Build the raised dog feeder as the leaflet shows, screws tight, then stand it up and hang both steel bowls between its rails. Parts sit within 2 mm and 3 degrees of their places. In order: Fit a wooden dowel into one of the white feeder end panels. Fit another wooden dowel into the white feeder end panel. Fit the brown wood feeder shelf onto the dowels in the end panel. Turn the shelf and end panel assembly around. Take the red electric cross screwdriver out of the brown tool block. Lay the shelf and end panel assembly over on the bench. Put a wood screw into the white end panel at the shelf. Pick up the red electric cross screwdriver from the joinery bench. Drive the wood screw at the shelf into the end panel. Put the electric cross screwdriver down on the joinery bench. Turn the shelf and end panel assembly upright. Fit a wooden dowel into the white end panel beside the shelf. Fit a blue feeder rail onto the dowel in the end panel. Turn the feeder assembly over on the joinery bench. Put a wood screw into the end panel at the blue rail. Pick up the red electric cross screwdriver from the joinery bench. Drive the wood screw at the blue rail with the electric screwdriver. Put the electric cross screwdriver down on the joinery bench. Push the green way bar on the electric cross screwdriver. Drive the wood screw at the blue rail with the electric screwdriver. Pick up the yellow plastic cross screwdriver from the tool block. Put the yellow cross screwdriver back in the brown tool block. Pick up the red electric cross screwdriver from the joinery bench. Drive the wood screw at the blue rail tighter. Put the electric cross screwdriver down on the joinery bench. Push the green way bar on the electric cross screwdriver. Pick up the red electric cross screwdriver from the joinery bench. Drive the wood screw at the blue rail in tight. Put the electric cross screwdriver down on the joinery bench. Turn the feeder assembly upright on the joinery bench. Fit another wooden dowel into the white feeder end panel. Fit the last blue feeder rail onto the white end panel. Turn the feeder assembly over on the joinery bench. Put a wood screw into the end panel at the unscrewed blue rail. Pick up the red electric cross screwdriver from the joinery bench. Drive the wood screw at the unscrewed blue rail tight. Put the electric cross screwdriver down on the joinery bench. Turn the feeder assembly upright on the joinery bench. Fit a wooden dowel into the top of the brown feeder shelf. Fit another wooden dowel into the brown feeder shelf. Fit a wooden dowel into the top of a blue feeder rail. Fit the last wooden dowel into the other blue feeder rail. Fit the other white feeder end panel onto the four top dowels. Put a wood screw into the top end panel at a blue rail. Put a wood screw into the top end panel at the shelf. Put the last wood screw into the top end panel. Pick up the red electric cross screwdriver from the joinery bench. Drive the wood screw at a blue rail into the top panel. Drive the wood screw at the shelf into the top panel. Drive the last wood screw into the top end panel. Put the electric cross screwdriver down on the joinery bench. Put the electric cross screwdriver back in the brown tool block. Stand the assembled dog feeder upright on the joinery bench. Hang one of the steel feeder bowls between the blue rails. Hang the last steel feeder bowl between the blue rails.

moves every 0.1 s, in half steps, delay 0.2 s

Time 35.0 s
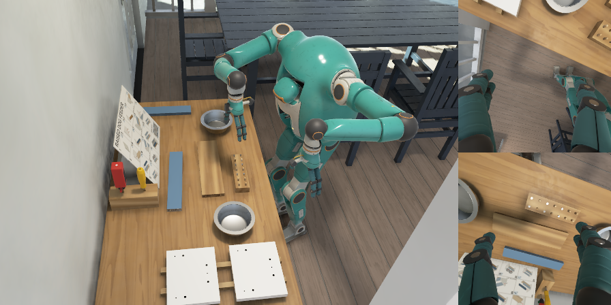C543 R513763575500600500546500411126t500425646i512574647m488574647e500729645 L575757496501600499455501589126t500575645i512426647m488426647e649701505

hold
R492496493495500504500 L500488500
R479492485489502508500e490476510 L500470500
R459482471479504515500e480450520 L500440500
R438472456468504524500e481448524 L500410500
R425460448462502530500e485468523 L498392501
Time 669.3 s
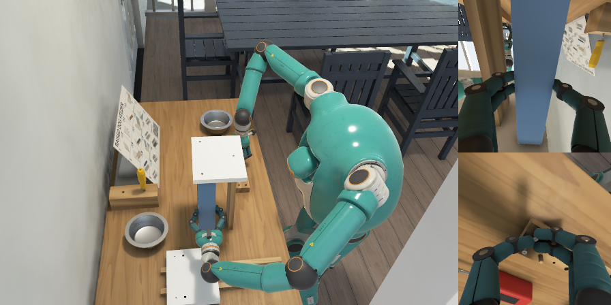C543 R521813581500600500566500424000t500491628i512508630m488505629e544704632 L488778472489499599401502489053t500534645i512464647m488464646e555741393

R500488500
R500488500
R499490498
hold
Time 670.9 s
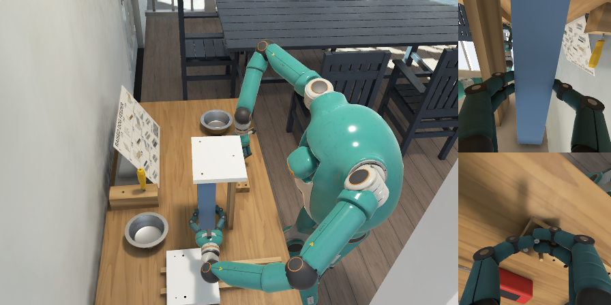C543 R521812581500600500566500425000t500491629i512506630m488505629e545703632 L488778472489499599401502489053t500534645i512464647m488464646e555741393

hold
hold
hold
Rt500499501i500502501m500502501
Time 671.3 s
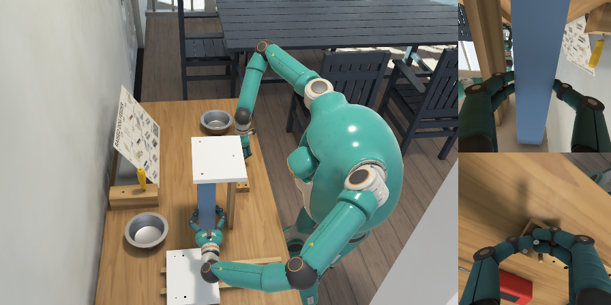C543 R522812581500600500566500425000t500492629i512505630m488505629e544704632 L488778472489499599401502489053t500534645i512464647m488464646e555741393

Rt500495501i500506501m500506501
Rt500494501i500508501m500508501
Rt500495500
Rt500497500m500504500
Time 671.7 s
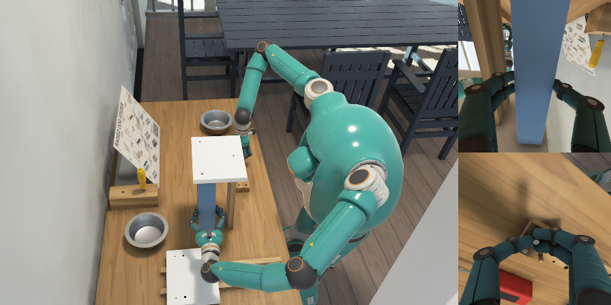C543 R522812581500600500566500424000t500490629i512507630m488507630e544704632 L488778472489499599401502489053t500534645i512464647m488464646e555741393

Ri500502500m500502500
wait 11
R499500498
hold
R499502498
R500504497
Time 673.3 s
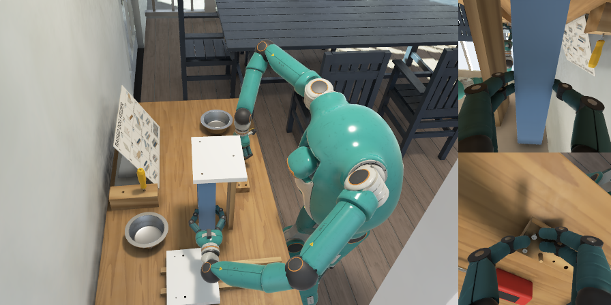C543 R521812581500600500566500424012t500485629i512514631m488514630e544704632 L488778472489499599401502489053t500534645i512464647m488464646e555741393

R500506497
hold
R500504500
hold
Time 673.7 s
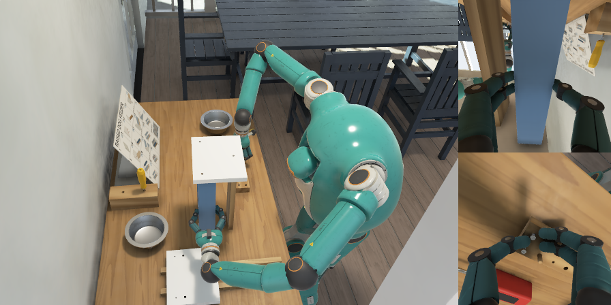C543 R522813580500600500565500424011t500485629i512514630m488514630e544704632 L488778472489499599401502489053t500534645i512464647m488464646e555741393

hold
Rm500501501
hold
hold
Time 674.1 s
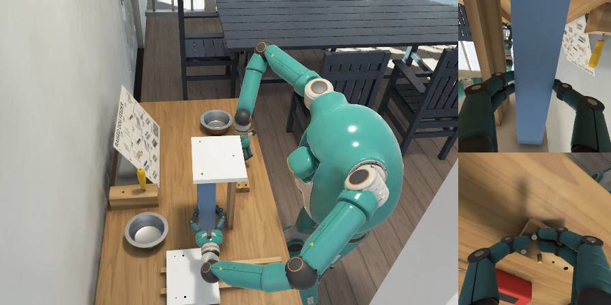C543 R522813580500600500565500424011t500485629i512514630m488514630e544704632 L488778472489499599401502489053t500534645i512464647m488464646e555741393

Rt500500501
Rt500504501i500496501m500497501
Rt500505501m500496501
Ri500495500m500495500
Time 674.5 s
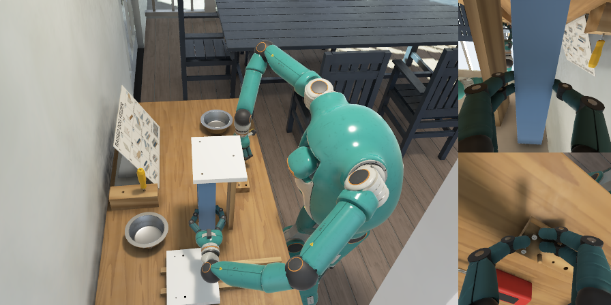C543 R522813580500600500566500424011t500485629i512514630m488514630e544704632 L488778472489499599401502489053t500534645i512464647m488464646e555741393

Rt500504500i500495500m500495500 Lt500460484i500532490m500534488
Rt500504500i500495500m500495500
Rt500498500i500501500m500495500
Rt500500499i500499499m500500499
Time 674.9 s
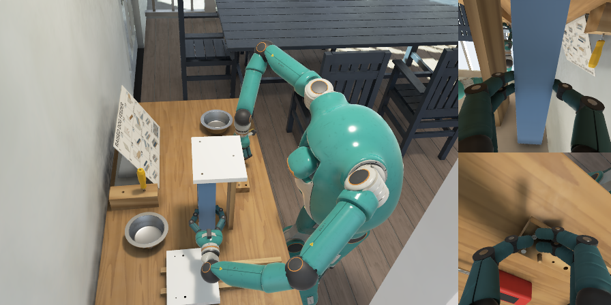C543 R521813580500600500566500424001t500490630i512509631m488508630e544704632 L488778472489499599401502489053t500534645i512464647m488464646e555741393

Rt500501498i500498498m500500499
L500502500499500498500
Rt500502499i500497500
hold
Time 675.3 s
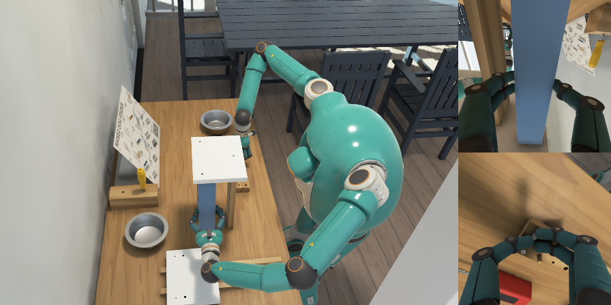C543 R522813580500600500566500424000t500490628i512509630m488506629e544704632 L488778472489499599401502489053t500534645i512465646m488464646e555741393

hold
hold
hold
hold
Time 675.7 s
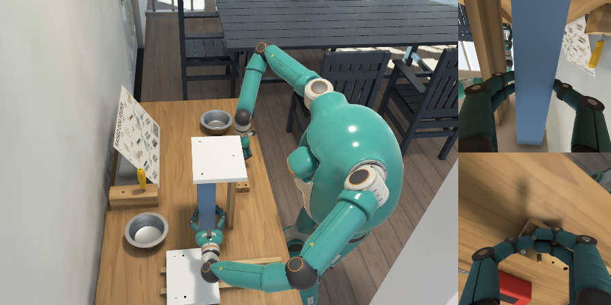C543 R522813580500600500565500424000t500490628i512508630m488506629e544704632 L488778472489500599401502489053t500534645i512465646m488464646e555741393

R498500501
R498498501
R498496501
R500492500
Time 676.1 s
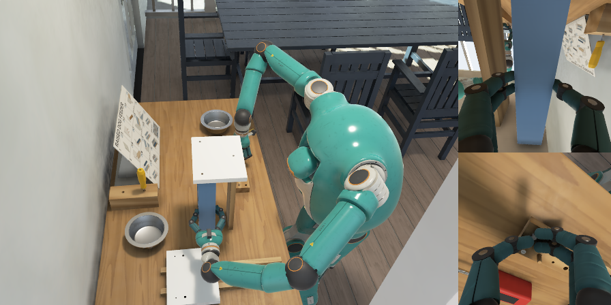C543 R522813580500600500565500424000t500490628i512508630m488506629e544704632 L488778472489500599401502489053t500534645i512465646m488464646e555741393

R500488500e504490499
R500488500e503484500
R500490500e503490500
Rt500502500i500497498m500499500
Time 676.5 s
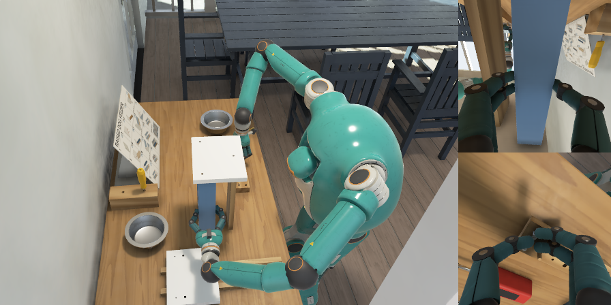C543 R521810580500600500566500424000t500490628i512508631m488506629e545703632 L488778472489500599401502489053t500534645i512465646m488464646e555741393

hold
R500500500i500496498
Rt500502499
hold
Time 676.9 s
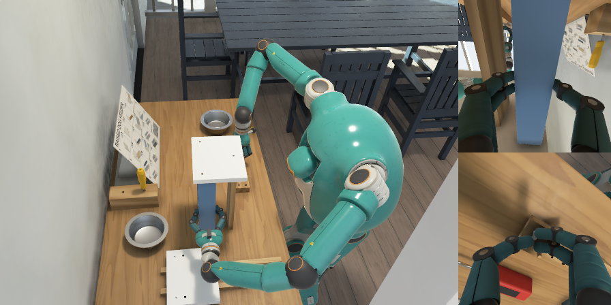C543 R522810581500600500566500424000t500491629i512508631m488505629e545702632 L488778472489500599401502489053t500534645i512465646m488464646e555741393

hold
R500496500
R500492500
R500484500
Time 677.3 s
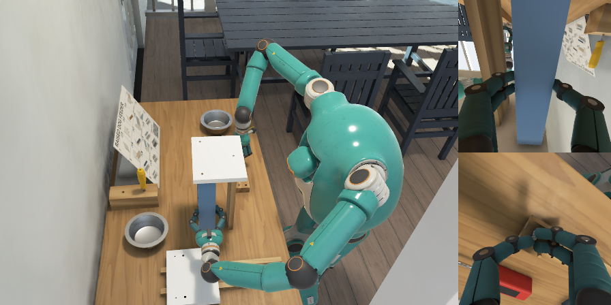C543 R522810581500600500566500424000t500491629i512508631m488505629e545702632 L488778472489500599401502489053t500534645i512465646m488464646e555741393

R500478500
R500472500
R499468498
R496458495
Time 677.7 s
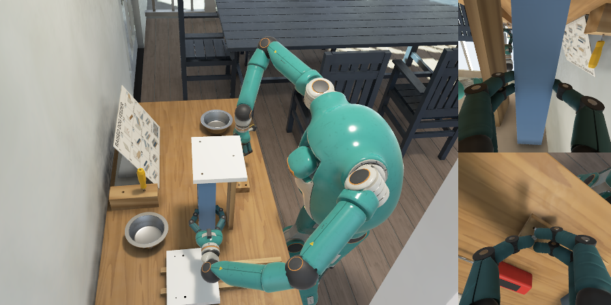C543 R522806581500600500566500424000t500491629i512508631m488505629e547700633 L488778472489500599401502489053t500534645i512465646m488464646e555741393

R493444490
R485432476500502500500
R477424462500506500500
R470418452500508500500e482468479
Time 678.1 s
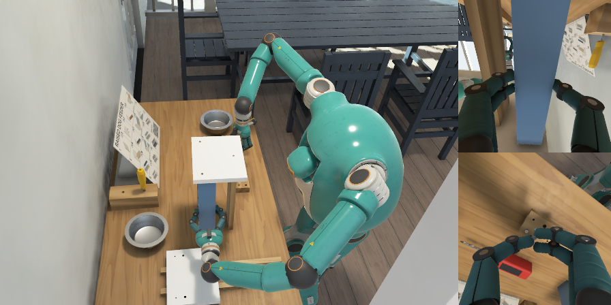C543 R521795579500600500565500424000t500491629i512508631m488505629e550696634 L488778472489500599401502489053t500534645i512465646m488464646e555741393

R468418446500506500500e474466472
R467416445500506500500e472468469
R467416445499508498500e472466466
R465416446499508498500e472470466
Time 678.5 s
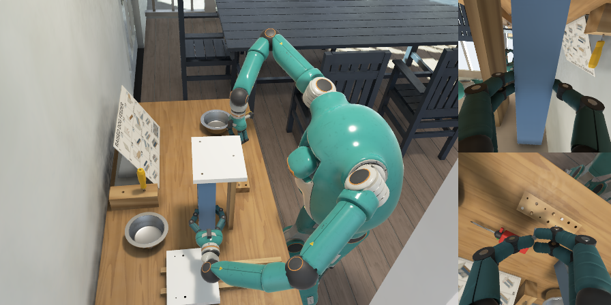C543 R515777569499600500562500421000t500491629i512508631m488505629e547690630 L488778472489500599401502489053t500534645i512465646m488464646e555741393

R467414445500508500500e473470463
R471416447500510500500e474470462
R471412447500510500500e475466456
R471416447500510500500e476466453
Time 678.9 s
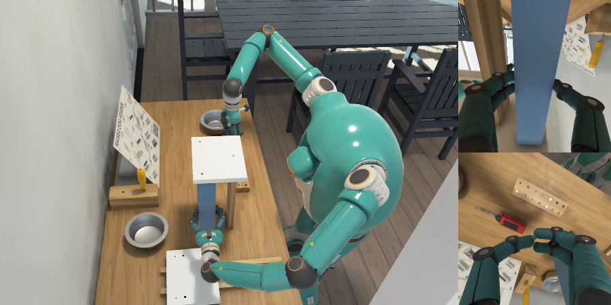C543 R508758557500600500557500418000t500491629i512508631m488505629e542683623 L488778472489500599401502489053t500534645i512465646m488464646e555741393

R471416447500510500500e479464451
R471414447500510500500
R471414447500510500500
R471416447500510500500
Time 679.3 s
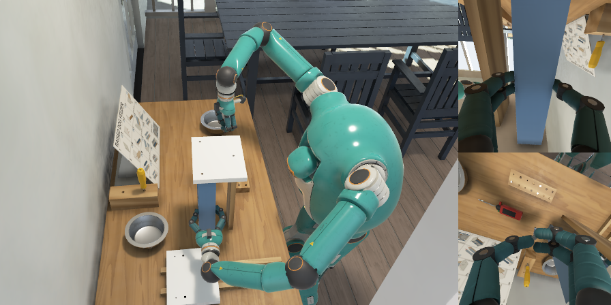C543 R501737544500600500549500413000t500491629i512508631m488505629e536673610 L488778472489500599401502489053t500534645i512465646m488464646e556741394

R471414447500512500500
R473420443500514500500
R474430437500514500500
R474450425500520500500
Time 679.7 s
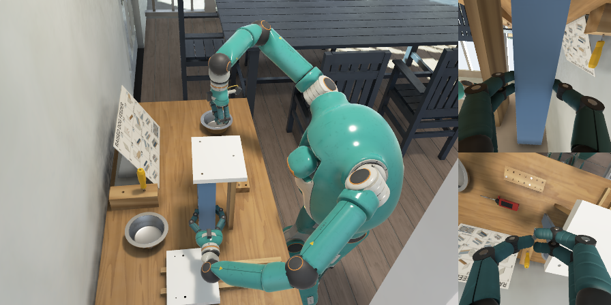C543 R495719532500600500541500409000t500491629i512508631m488505629e532667597 L488778472489500599401502489053t500534645i512465646m488464646e556741394

R475470412501524502500
R478484402501528502500
R478490399500530500500e489492394
R479492397498530501500
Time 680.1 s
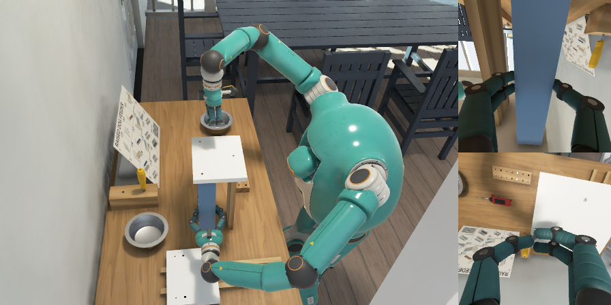C543 R491711516500600500528500404000t500491629i512508631m488505629e529664583 L488778472489500599401502489053t500534645i512465646m488464646e556741394

R480492398500530503500t500502500i500496497
R478492399500530503500
R477494405498528501500
R482506419498524501500t500503498i500498500m500499500
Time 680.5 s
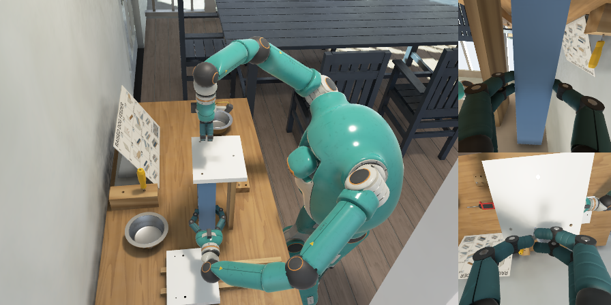C543 R486709494500600500505500400000t500491629i512508630m488505629e527664558 L488778472489500599401502489053t500534645i512465646m488464646e555741393

R487520438500518500500
R491526467501512502500
R495526486t500501500m500500501
R498518497
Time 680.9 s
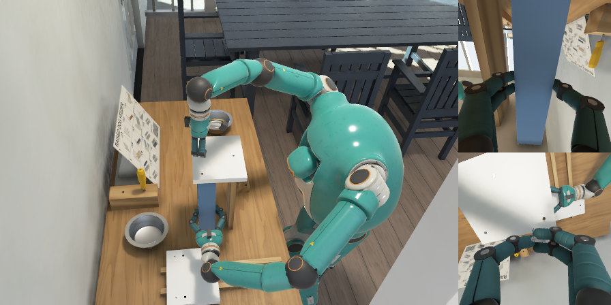C543 R483712478501600500489500401000t500492629i512506630m488504629e529671535 L488778472489500599401502489053t500534645i512465646m488464646e555741394

R498510501
hold
hold
hold
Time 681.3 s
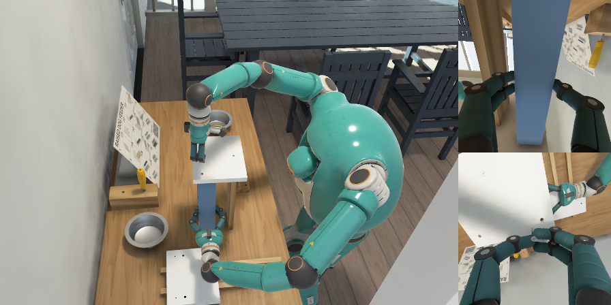C543 R483715478500600501488501401000t500492629i512506630m488505630e529673534 L488778472489500599401502489053t500534645i512465646m488464646e556741393

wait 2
R500504497497500502500
R501508492495500504500
R502512489494500505500
R504518485490500507500
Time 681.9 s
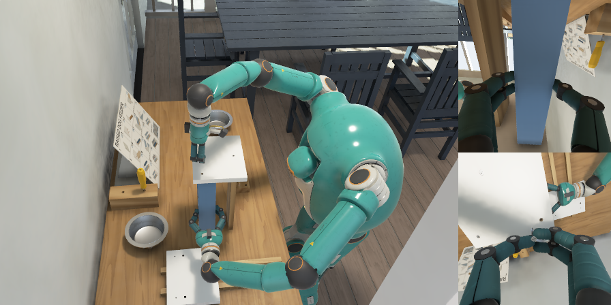C543 R483715477499600499488499401000t500492629i512506630m488505630e528672536 L488778472489500599401502489053t500534645i512465646m488464646e555741394

R504520485489500508500
R502518486489500505500
R500512490492500503500
R501506494
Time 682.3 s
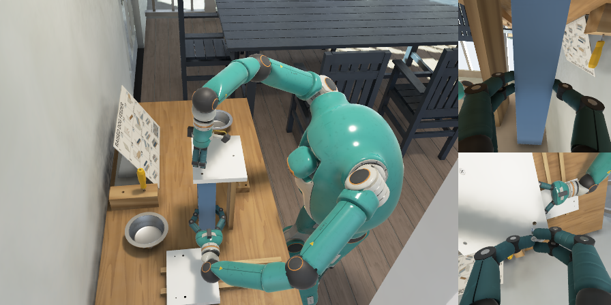C543 R484719474494600492488492401000t500492629i512506630m488505630e527670541 L488778472489500599401502489053t500534645i512465646m488464646e555741394

R500502497498500501500
hold
hold
hold
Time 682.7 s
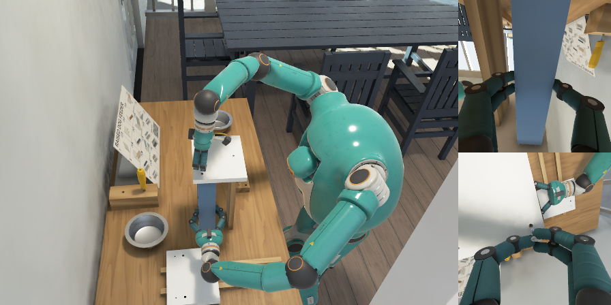C543 R484720473492599490488489401000t500492629i512506630m488505630e526670543 L488778472489500599401502489053t500534645i512465646m488464646e555741394

hold
R500504500
R501508502
R501512502
R498512501
R497510500
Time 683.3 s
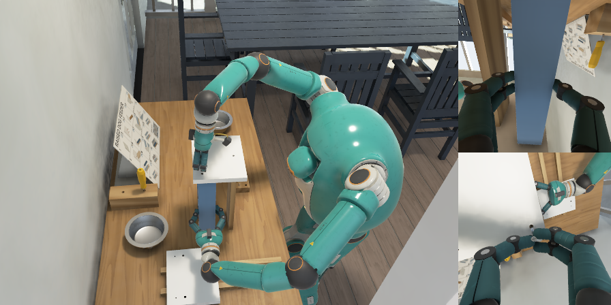C543 R484721473492599490488489401000t500492629i512506630m488505630e526670543 L488778472489500599401502489053t500534645i512465646m488464646e555741394

R497508500
R497508500
R498508501
R500510500
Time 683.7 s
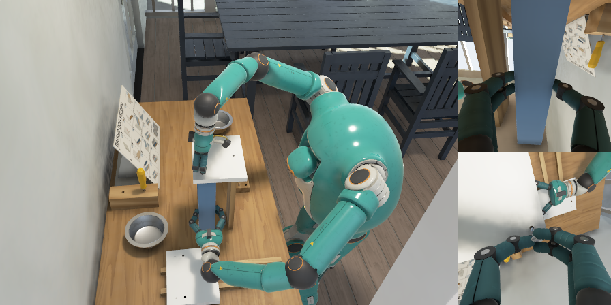C543 R484723473492599490488489401000t500492629i512506630m488505630e526671544 L488778472489500599401502489053t500534645i512465646m488464646e555741394

R500512500
R500514500
R500514500
R499514498
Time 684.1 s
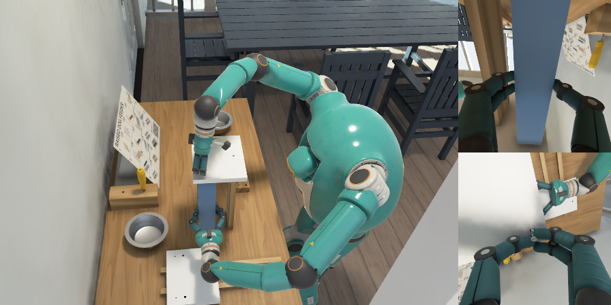C543 R484726473492599489488489401000t500492629i512506630m488505630e525672544 L488778472489500599401502489053t500534645i512465646m488464646e555741394

R499512498
Rt500501499
Ri500499500
Rt500501499m500499499
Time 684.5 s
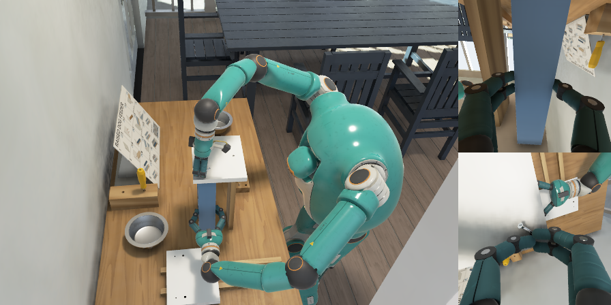C543 R484728473493599490488489401000t500493629i512505630m488505630e525673544 L488778472489500599401502489053t500534645i512465646m488464646e555741394

hold
hold
R498494501t500499500i500502500m500502500
R500490500500496500500t500494501i500508501m500508501
R503486500503488500500t500490502i500511501m500511501
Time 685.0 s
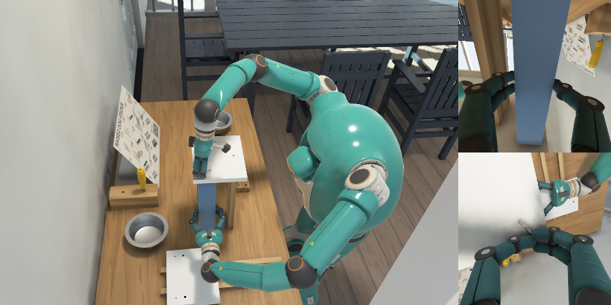C543 R484728473492599490488489401000t500493628i512504630m488504630e525673544 L488778472489500599401502489053t500534645i512465646m488464646e556741393

R507488502506476498500t500491501m500510501
R512492506508464497500
R515498507509454496500
R516498508510452497500i500501500m500501500
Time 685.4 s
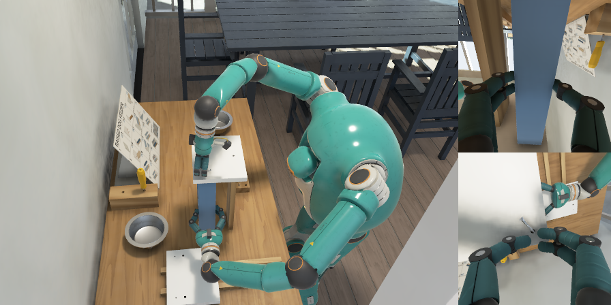C543 R485725473494599491498491400012t500485630i512513631m488514631e525672544 L488778472489500599401502489053t500534645i512465646m488464646e556741394

R515500507510452497500
R512500506509460496500
R511500505508470497500
R507500502504480499500
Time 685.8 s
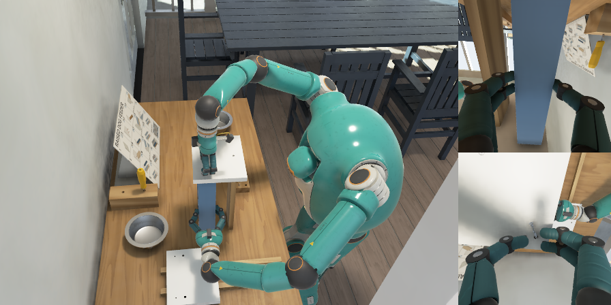C543 R488725475498600497535498406016t500482630i512516631m488516631e525673542 L488778472489500599401502489053t500534645i512465646m488464646e555741394

R504500502502488499500
hold
hold
hold
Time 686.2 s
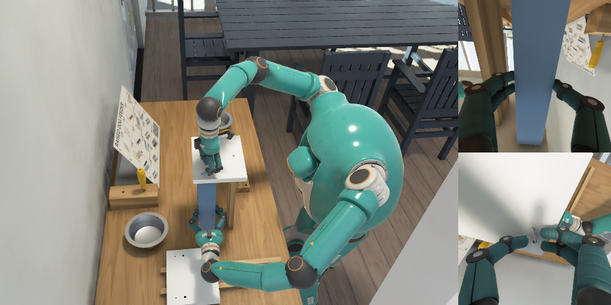C543 R490725476500600500547500412016t500482630i512516631m488516631e525673542 L488778472489500599401502489053t500534645i512465646m488464646e555741394

hold
hold
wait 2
R500506500500498500500
R500512500
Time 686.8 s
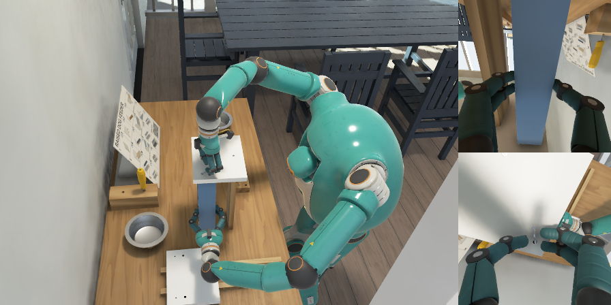C543 R490725476500600500548500412016t500482630i512516631m488516631e525673542 L488778472489500599401502489053t500534645i512465646m488464646e555741394

R500518500500496500500
R501520502500496500500
R500518503
R498512501500498500500
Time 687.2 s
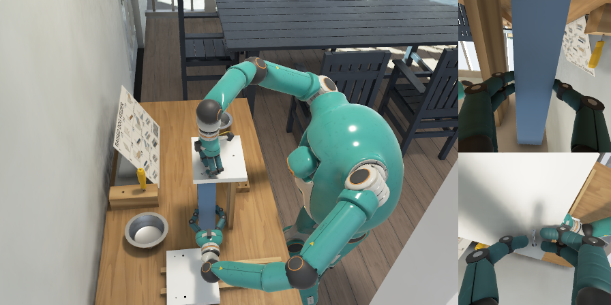C543 R490727476500600500550500413016t500482630i512516631m488516631e524674542 L488778472489500599401502489053t500534645i512465646m488464646e555741394

hold
R500502500
hold
hold
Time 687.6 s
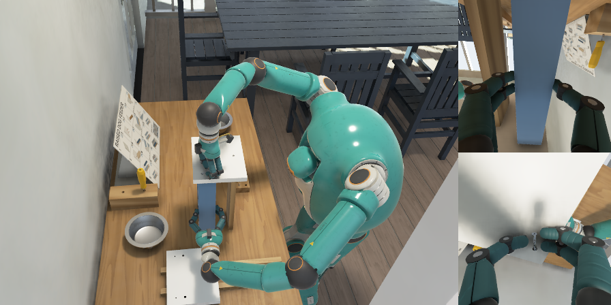C543 R490730476500600500551500414016t500482630i512516631m488516631e524675543 L488778472489500599401502489053t500534645i512465646m488464646e555741394

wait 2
R500502500
hold
R499502498
R499502498
R500502500
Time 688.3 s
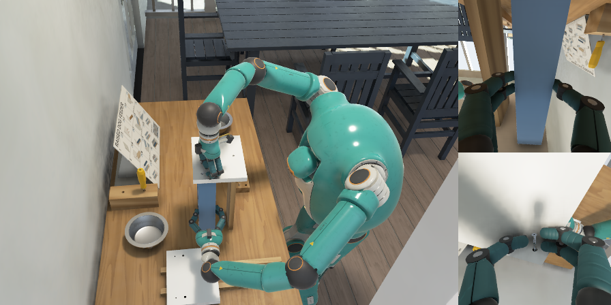C543 R490730476500600500551500414016t500482630i512516631m488516631e524675543 L488778472489500599401502489053t500534645i512465646m488464646e555741394

hold
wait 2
Rt500506500i500495500m500495500
hold
Ri500495500m500495500
